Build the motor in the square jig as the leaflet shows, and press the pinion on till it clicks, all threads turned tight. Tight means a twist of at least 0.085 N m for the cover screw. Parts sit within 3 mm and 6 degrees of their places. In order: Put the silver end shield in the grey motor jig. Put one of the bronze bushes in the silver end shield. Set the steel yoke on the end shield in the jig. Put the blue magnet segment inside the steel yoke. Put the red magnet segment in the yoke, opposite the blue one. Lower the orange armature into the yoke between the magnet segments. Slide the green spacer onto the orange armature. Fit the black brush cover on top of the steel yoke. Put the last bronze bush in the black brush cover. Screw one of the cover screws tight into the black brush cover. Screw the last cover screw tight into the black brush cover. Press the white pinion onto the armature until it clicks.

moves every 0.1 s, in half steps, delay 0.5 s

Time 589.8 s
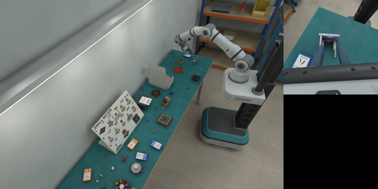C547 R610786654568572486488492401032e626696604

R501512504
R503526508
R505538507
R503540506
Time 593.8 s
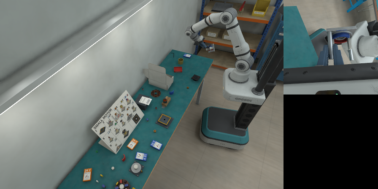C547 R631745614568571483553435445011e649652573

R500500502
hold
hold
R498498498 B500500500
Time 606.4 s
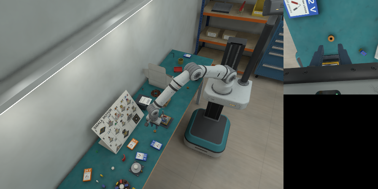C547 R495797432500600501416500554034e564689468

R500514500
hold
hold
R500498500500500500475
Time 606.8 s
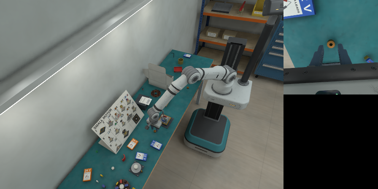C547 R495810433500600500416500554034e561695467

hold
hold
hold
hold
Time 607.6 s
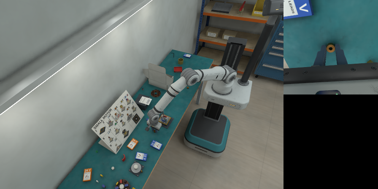C547 R495813433500600500416500554021e560698466

R502460500
R503432504500504500500
R507416507500510500500
R514410516500528500500
R524416527500546500500
R531436536500560500500
R534456540500566500500
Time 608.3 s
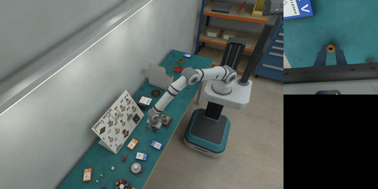C547 R495810433500600500416500554021e561696467

R536474540502566500500
R534482540502566500500
R536490540500568500500
R536494540500568500500
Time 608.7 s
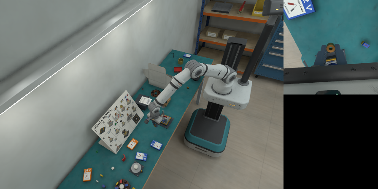C547 R498793436499600500427500569021e567683470

R536496540500568500500
R536500540500566500500
R533504536500562500500
R529508532500554500500
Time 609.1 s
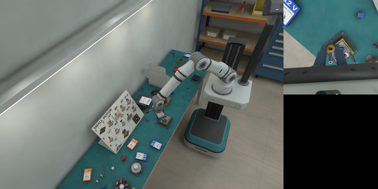C547 R505786444499600500466499594021e573673475

R521512523500540498500
R514516514500526498500
R505512507500512500500
hold
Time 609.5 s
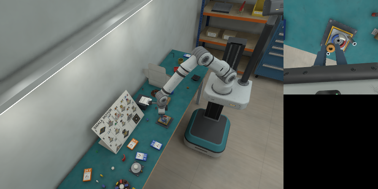C547 R512785452499600500515500599021e577666480

hold
R500498500500500500500
R500502500
R500516500
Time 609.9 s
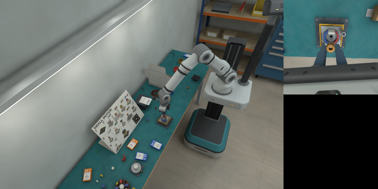C547 R517788457500600500544500590021e579664482

R500534500500500498500
R500542500
R498540500
R500542502
R500544500
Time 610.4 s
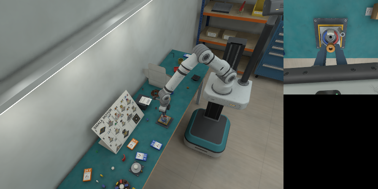C547 R517788458500600500545500589021e578665482

R500544500
R500534500
R502520500
hold
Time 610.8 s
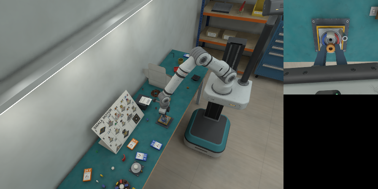C547 R517796458501600500545499589021e574669481

R500500500
hold
R500500500500500500510
R500500500500500500507
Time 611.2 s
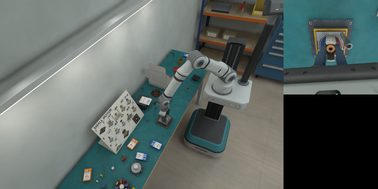C547 R517805458501600500545499589021e570674479

hold
hold
hold
hold
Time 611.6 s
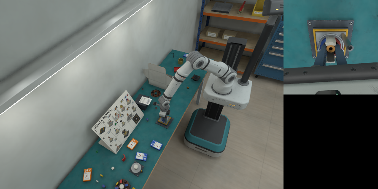C547 R517806458501600500545500589021e570674479

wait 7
R500496500
R500480500
R500458500
R500436500
R503424504
R510430515
R523446533500500500540
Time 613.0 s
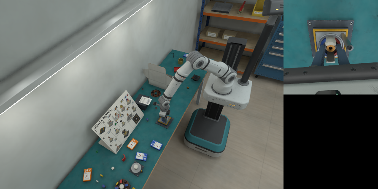C547 R517805458501600500545500589028e570674479

R542464559500500500540
R557476579500500500540
R565486592500500500540
R567494596500500500540
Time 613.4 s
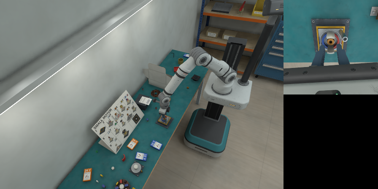C547 R517794458500600500545500589028e576667481

R567498596500500498533
R567500596
R565502596
R563502596502500500500
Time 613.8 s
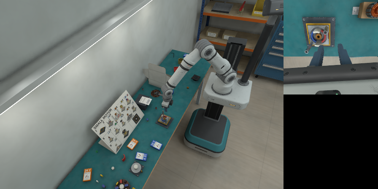C547 R525785469500600500545500589038e584658488

R564502598
R562502601
R558502601
R554502602
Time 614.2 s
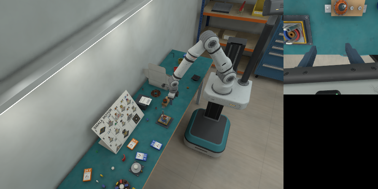C547 R539785488500600499545501589074e592651499

R552502604
R551502606
R547502609
R541502609
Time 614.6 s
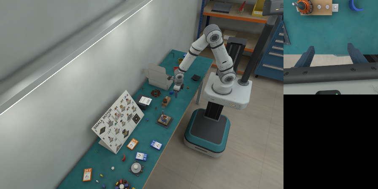C547 R552785509500600500545500589080e600647508

R535504612
R532504615
R526502616
R524502616
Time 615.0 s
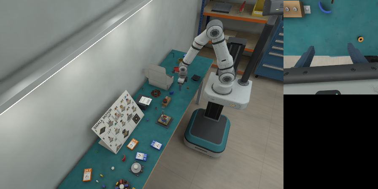C547 R563786530500600500545500589080e605645518

R518502619
R516504619
R512504619
R510502620
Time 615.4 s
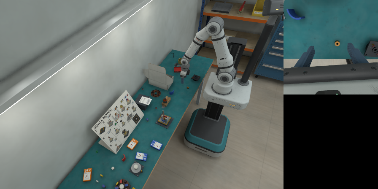C547 R571786553500600500545500589080e608646530

R508502620
R508502618
R506504618
R504502619
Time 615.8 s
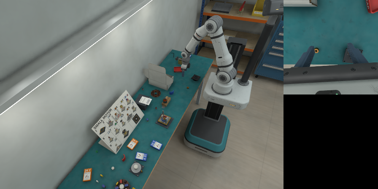C547 R576787577500600500545500589080e610649542

R504504617
R504504617
R504508617
R503512615
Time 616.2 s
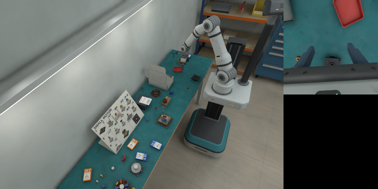C547 R578787601500600500545500589080e611655555

R504516606
R502520593
R503524566
R501524538
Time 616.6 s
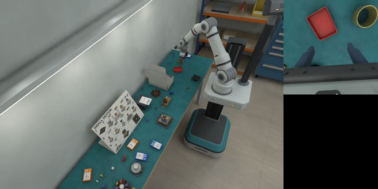C547 R579788625500600500545500589080e611664568

R500516516
hold
hold
hold
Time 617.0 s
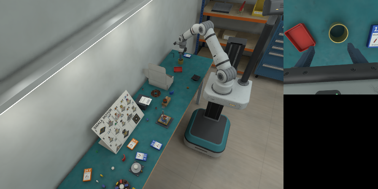C547 R580791648500600500545500589080e611677580

hold
R496516501500500502500
R494534501
R494554499
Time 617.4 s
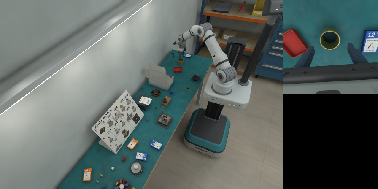C547 R580795653500600500545499589080e610682584

R496558499
R498552498
R500538500
R500520500
hold
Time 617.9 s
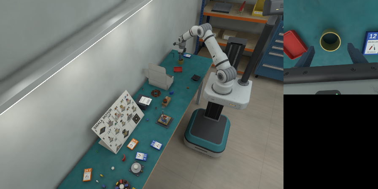C547 R580798653500600501545500589080e610683585

hold
R500500500498500500466
hold
hold
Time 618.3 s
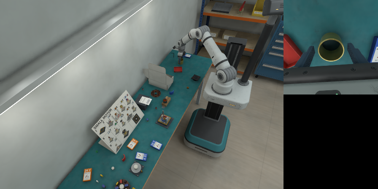C547 R579808653500600500545500589080e608689588

hold
hold
hold
hold
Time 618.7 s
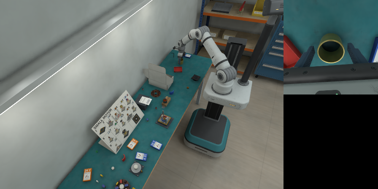C547 R579809653499600500545500589077e608690588

hold
R500480500
R500458498
R499428494
R500410482
R498408458
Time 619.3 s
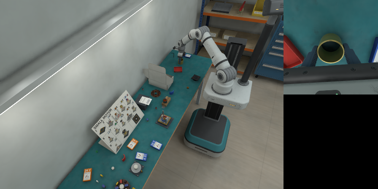C547 R579809653499600500545500589059e608690589

R497420430
R496440408
R496458396
R497474389
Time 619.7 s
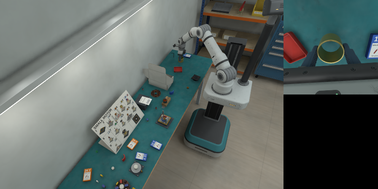C547 R579799652499600500545500589059e609685586

R497484387
R497492385
R495496386
R495496386500500500500
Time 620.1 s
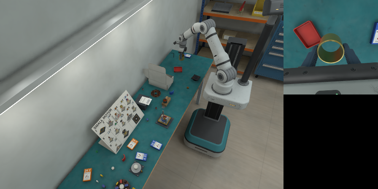C547 R579785637499600500545500589059e611670574

R493494386
R493494386
R491496386
R487496389
